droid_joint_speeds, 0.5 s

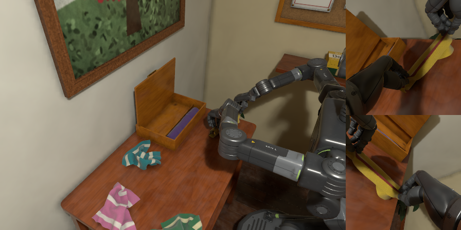R joints 97 76 -108 122 48 -59 68, 453 -335 75, 0 1 -100, 99 -13 0, 0, tips 15 34 125, 22 49 125, 4 48 126, -12 47 122, -28 49 109. L joints 91 0 -100 77 62 -53 51, 521 -158 73, 0 0 -100, -79 61 0, 0, tips 16 -35 126, 24 -48 125, 4 -50 127, -13 -47 122, -28 -49 110. Torso joints 262. Camera 237 894 982, 37 -69 -62, -88 -47 0

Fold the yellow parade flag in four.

[0.13, 0.00, 0.10, -0.03, 0.25, -0.08, -0.25, 1.00, 0.000, 0.000, 0.000, 0.000, 0.000, 0.000, 0.000, 0.000, 0.000, 0.000, 0.000, 0.000, 0.000, 0.000, 0.000, 0.14, 0.02, 0.05, 0.10, 0.05, -0.16, 0.15, 1.00, 0.000, 0.000, 0.000, 0.000, 0.000, 0.000, 0.000, 0.000, 0.000, 0.000, 0.000, 0.000, 0.000, 0.000, 0.000, 0.000]
